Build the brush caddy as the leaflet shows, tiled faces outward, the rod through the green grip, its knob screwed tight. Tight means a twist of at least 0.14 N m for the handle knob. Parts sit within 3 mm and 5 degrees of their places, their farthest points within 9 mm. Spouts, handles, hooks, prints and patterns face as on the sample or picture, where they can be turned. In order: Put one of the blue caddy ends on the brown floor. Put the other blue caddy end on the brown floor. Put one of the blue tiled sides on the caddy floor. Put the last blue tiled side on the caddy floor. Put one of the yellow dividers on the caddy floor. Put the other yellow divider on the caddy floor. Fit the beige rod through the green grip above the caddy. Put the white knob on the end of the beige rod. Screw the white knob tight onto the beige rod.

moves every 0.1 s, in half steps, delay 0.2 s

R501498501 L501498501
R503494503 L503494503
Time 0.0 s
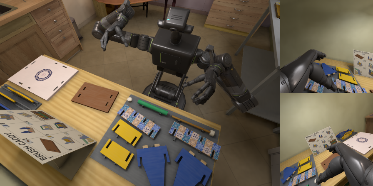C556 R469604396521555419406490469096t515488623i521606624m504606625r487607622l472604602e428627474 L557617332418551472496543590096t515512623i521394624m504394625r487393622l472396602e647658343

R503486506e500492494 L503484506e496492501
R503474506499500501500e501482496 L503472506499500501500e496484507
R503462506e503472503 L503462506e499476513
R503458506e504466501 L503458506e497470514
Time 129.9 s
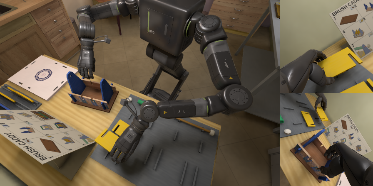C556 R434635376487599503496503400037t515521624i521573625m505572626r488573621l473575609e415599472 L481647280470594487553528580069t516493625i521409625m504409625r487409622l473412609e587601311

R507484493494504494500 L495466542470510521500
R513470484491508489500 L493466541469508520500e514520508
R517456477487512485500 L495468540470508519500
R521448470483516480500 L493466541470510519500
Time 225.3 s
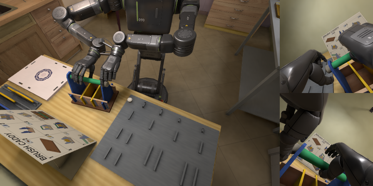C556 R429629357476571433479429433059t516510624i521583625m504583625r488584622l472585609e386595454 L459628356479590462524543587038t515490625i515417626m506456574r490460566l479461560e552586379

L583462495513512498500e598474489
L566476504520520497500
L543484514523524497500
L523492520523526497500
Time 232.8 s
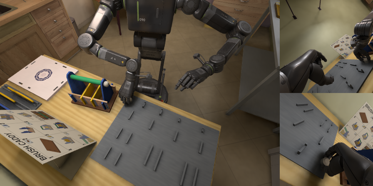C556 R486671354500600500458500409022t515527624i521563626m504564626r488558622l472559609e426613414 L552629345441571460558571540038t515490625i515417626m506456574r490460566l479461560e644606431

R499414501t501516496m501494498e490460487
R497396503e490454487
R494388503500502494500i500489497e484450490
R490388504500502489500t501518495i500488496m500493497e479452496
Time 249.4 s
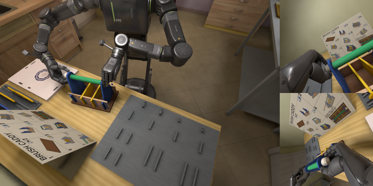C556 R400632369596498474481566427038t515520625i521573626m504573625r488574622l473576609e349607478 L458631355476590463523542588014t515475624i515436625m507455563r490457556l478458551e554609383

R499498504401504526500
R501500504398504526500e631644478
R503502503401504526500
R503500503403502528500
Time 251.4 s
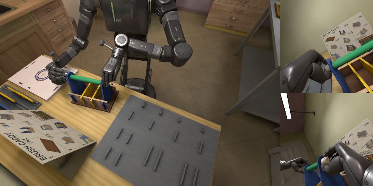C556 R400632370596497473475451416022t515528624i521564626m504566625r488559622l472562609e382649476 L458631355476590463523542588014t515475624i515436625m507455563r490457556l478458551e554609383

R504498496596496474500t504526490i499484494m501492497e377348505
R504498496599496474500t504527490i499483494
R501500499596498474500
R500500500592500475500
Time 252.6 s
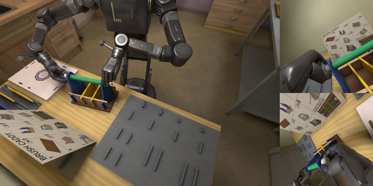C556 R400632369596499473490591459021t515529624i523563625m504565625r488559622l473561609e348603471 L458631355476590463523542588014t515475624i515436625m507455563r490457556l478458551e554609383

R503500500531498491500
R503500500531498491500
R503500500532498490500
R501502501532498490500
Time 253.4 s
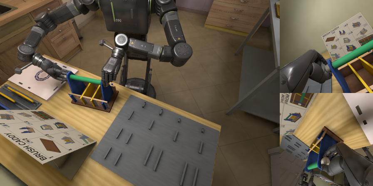C556 R400632369596499473503600506021t515529624i523563625m504565625r488559622l473561609e350604460 L458631355476590463523542588014t515475624i515436625m507455563r490457556l478458551e554609383

R503500503532498490500
R503500503535500490500
R504502501555500484500
R503502503576498477500
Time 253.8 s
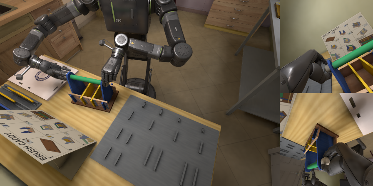C556 R400633369597499474509595530021t515528624i523563625m504565625r488559622l473561609e352605453 L458631355476590463523542588014t515475624i515436625m507455563r490457556l478458551e554609383

R503502503558498484500t505529489
R504500501523498494500
R503500503
hold
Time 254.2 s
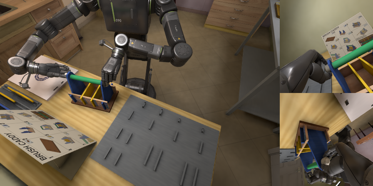C556 R400633369597499474518572567021t514528624i522563625m504565625r488559622l473561609e358607443 L458631355476590463523542588014t515475624i515436625m507455563r490457556l478458551e554609383

Rt504523492i498487496m500494498
Rt501509498i499495499m500498500
R504500501497500500500t499500500i500501500m500501500
R504500501496500499500t500499500m500501500r500502500l500502500
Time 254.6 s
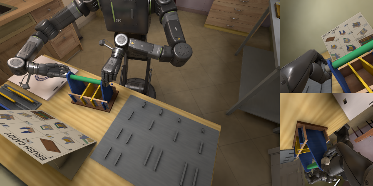C556 R400633369597499475518571568021t515528624i522563625m504565625r488559622l473561609e358607442 L458631355476590463523542588014t515475624i515436625m507455563r490457556l478458551e554609383

R504500501490502501500t500499500i501502500m500502500r500503500l500503500
R503498500459502510500t500499500i500502500m500503500r500503500l500503500e479490536
R501496501424502520500t501496499i500506500m500505500r500506500l500506500
R500494503407502526500t501493499i499508500m500507500r500513500l500511500
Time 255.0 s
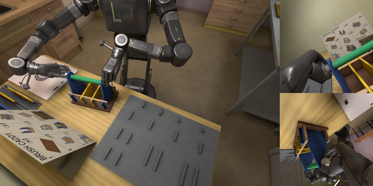C556 R400633369597499474518573566025t514525625i522564626m504567625r488560622l472563609e357607443 L458631355476590463523542588014t515475624i515436625m507455563r490457556l478458551e554609383

R501494501400502528500t500495500m500504500r500510500l500510500
R503494500400502528500t500498500r500507500l500507500
R503494500400504528500i499501500
R501492501400504528500t500501500
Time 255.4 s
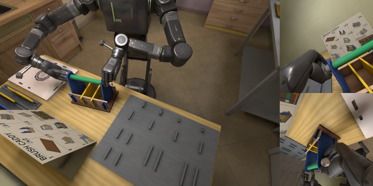C556 R400633369597499474504599510038t515520624i522572626m504573625r488572622l472573609e351605459 L458631355476590463523542588014t515475624i515436625m507455563r490457556l478458551e554609383

R503492503400504528500e495500568
R503494503404502526500
R503496503408502525500
R501498501405504525500
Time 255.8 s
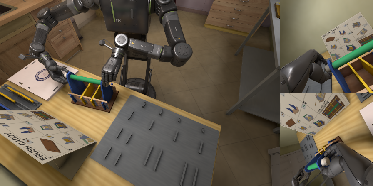C556 R400632369596498473485579441038t515520624i521573626m504573625r488574622l472576609e348604475 L458631355476590463523542588014t515475624i515436625m507455563r490457556l478458551e554609383

R501498501404504526500
R499498504401504526500
R499498504401504526500
R501502504401504526500e626616452
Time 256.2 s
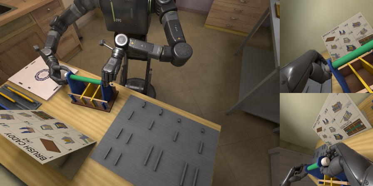C556 R400632369596498474475519405038t515520624i521573626m504573625r488574622l472576609e357624483 L458631355476590463523542588014t515475624i515436625m507455563r490457556l478458551e554609383

R503502503401504526500
R504500501428502519500
R504498501469500509500
R503496503493500501500
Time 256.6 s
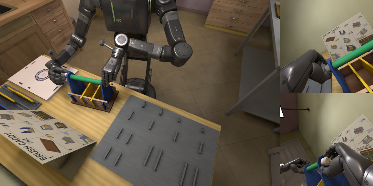C556 R400632370596497473475447419038t515520624i521573626m504573625r488574622l472576609e383649475 L458631355476590463523542588014t515475624i515436625m507455563r490457556l478458551e554609383

hold
Rt500501500i500498500m500499500r500498499
R503498500t500505500i500494500m500495500r500494499l500496500
R503498500503500500500
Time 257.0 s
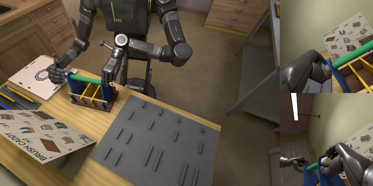C556 R400632370596496473477435427038t515520624i521573626m504573625r488574622l472576609e387651471 L458631355476590463523542588014t515475624i515436625m507455563r490457556l478458551e554609383

R503498500504500499500t500505500i500494500m500495500r500495500l500496500
R501498501504500499500t500504500i500494500m500495500r500496500l500495500
R501498501504498499500t500504500i500494500m500495500r500496500l500495500
R501498501506498500500t500499500i500499499m500495500r500496500l500495500
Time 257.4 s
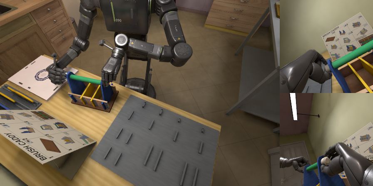C556 R400632370596496473477437426028t515525624i521567626m504568625r488568621l472572609e386651471 L458631355476590463523542588014t515475624i515436625m507455563r490457556l478458551e554609383

R503498500506500500500t500503500i500496499m500500499r500494500l500493500
R504498501506500500500t501515496i500491497m500498498e490494510
R501498501531500491500t502524492i499486496m500496498e468482533
R500496500569498481500t503525491i499485495m500494498
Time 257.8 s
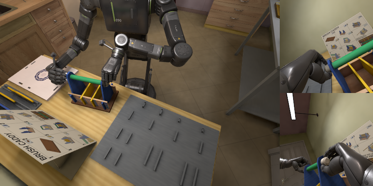C556 R400632370596497473477440424025t515525625i521565626m504565625r488563621l472565610e385651472 L458631355476590463523542588014t515475624i515436625m507455563r490457556l478458551e554609383

R501496499592498475500t504525491i499484495m500493498r500499500l500499500
R501496499596498474500t504526491i499482494m500492498e382386543
R503496497596498474500
R506498497596498474500
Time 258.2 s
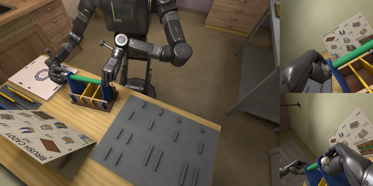C556 R400632370596497473473479406021t514529624i521565626m504565625r488559621l472561610e372642481 L458631355476590463523542588014t515475624i515436625m507455563r490457556l478458551e554609383

R504498499596498474500
R501500499595498475500
R499500499579498480500
R500500500556500485500
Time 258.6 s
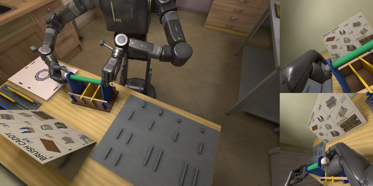C556 R400632369596498473478550416021t514528624i521564626m503564625r488559621l472561610e350611480 L458631355476590463523542588014t515475624i515436625m507455563r490457556l478458551e554608383

R501500501540500488500t505527490m501494498
R501500501532498490500
R503500500532498490500
R503500500534498491500
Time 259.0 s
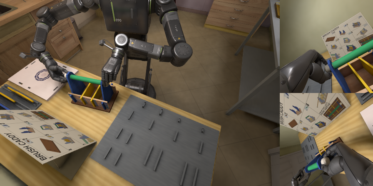C556 R400632369596499472486584447021t514528624i521564626m504564625r488559621l472561610e348603474 L458631355476590463523542588014t515475624i515436625m507455563r490457556l478458551e554609383

R503500500532498493500
R503500500531498491500
R503500500531500491500
R503500500532500490500
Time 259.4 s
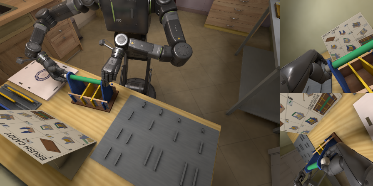C556 R400632369596499473492595469021t515528624i521564626m504564625r488559621l472561610e348603469 L458631355476590463523542588014t515475624i515436625m507455563r490457556l478458551e554609383

R503498500499500501500
hold
hold
R501498501
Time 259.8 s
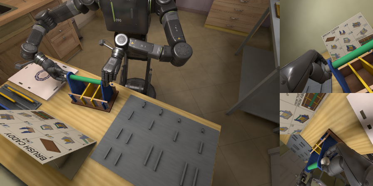C556 R400632369596499473496599484021t515528624i521564626m504564625r488559621l472561610e349603466 L458631355476590463523542588014t515475624i515436625m507455563r490457556l478458551e554609383

hold
hold
R501498501508500497500
R501500501518500493500
R503500500532498490500
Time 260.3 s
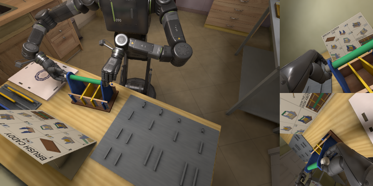C556 R400632369596500473495598481021t516528624i521564626m504564625r488559621l472561610e349603466 L458631355476590463523542588014t515475624i515436625m507455563r490457556l478458551e554609383

R503500500548498486500
R503500500566498481500
R503500500579498477500
R504500501585498477500
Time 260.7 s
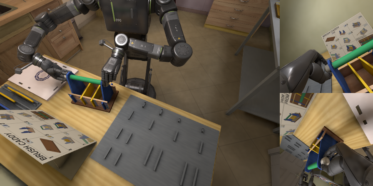C556 R400633369596499473504599510021t515528624i521564626m504564625r488559621l472561610e350604461 L458631355476590463523542588014t515475624i515436625m507455563r490457556l478458551e554609383

R504500501585498477500
R503500503561498484500
R503500503528498491500
hold
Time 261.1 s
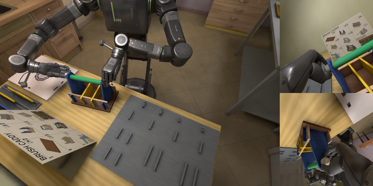C556 R400633369597499474518575563021t515528624i521564626m504564625r488559621l472561609e356606445 L458631355476590463523542588014t515475624i515436625m507455563r490457556l478458551e554608383

hold
Rt504525491i499485495m500495498
R503498500497502500500t502512497i499493498m500498499
R503498500496502501500t500499500i500501500m500501500
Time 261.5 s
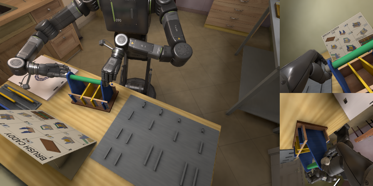C556 R400633369597499475519571568021t515528624i521564626m504564625r488559621l472561610e358607442 L458631355476590463523542588014t515475624i515436625m507455563r490457556l478458551e554608383

R501498501489500503500t500499500r500501500l500501500
R503498500458500512500t500499500i500502500m500502500r500502500l500502500e479488536
R503498500422502522500t500499500i500502500m500502500r500503500l500503500
R501496504404504526500t500497500i500504500m500504500r500505500l500505500
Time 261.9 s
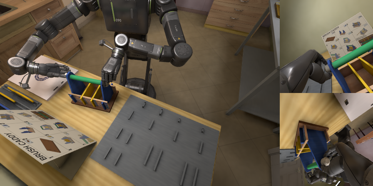C556 R400633369597499474517576563025t514525625i521566626m504565625r488559621l472561610e358607443 L458631355476590463523542588014t515475624i515436625m507455563r490457556l478458551e554609383

R501494504401502526500t500493500i500507500m500508500r500511500l500510500
R503494503401502529500m500506500r500511500l500510500
R503494500401502529500t500497500r500508500l501509500
R501494501401502526500t501500500
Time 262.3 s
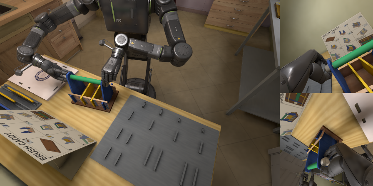C556 R400633369596499474501600499036t514521625i521571626m504571625r488568621l472569610e350604459 L458631355476590463523542588014t515475624i515436625m507455563r490457556l478458551e554609383

R503496503400504528500t501501500
R503496503404504526500r500501500
R503496503407502526500t500501500
R503498503407502526500
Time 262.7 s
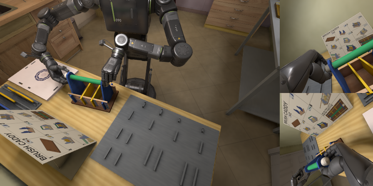C556 R400632369596499473482572433039t515519625i521573626m504573625r488573621l473576610e348604475 L458631355476590463523542588014t515475624i515436625m507455563r490457556l478458551e554609383

R501500501404504526500
R500502503401504526500e615658509
R499502504401504526500
R501500504400504528500
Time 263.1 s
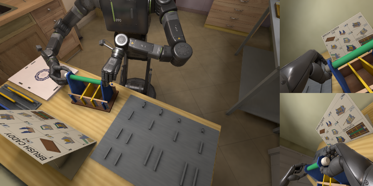C556 R400632369596498473473509404038t515520625i521573626m504573625r488574621l473576610e358626483 L458631355476590463523542588014t515475624i515436625m507455563r490457556l478458551e554609383

R504500501403502528500e601574426
R506500500434502519500
R503498500473500507500
hold
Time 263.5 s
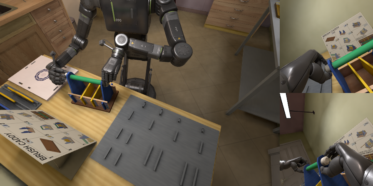C556 R400632370596497472476440424038t515520625i521573626m504573625r488574621l473576610e383650475 L458631355476590463523542588014t515475624i515436625m507455563r490457556l478458551e554609383

R503496503
R504498501500500500500
hold
Rt500505500i500494500m500496501r500496500l500497500
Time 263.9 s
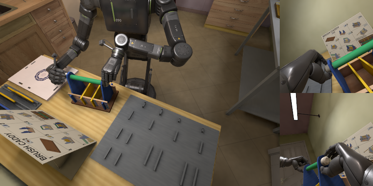C556 R400632370596497472477436427038t515520625i521573626m504573625r488574621l473576610e386651471 L458631355476590463523542588014t515475624i515436625m507455563r490457556l478458551e554609383

R501498501503500500500
R501498501504500499500t500505500i500494500m500495500r500496500
R501498501504500499500t500505500i500493500m500494500r500496500l500497500
R501496501504500499500t500505500i500493500m500494500r500496500l500496500
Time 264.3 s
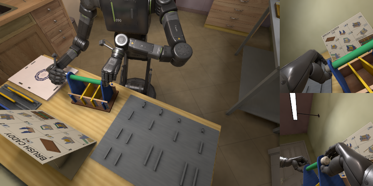C556 R400632370596497472477437426030t515524625i521568626m504570626r488570621l473573610e386651471 L458631355476590463523542588014t515475624i515436625m507455563r490457556l478458551e554609383

R503498503506500500500t500502500i500499500m500494500r500496500
R504498501506500500500t500503499i500495499m500498499r500495500l500495500
Rt501514496i499489497m500496498r500491500l500490500
R504498501518498496500t502525492i499484495m501494497
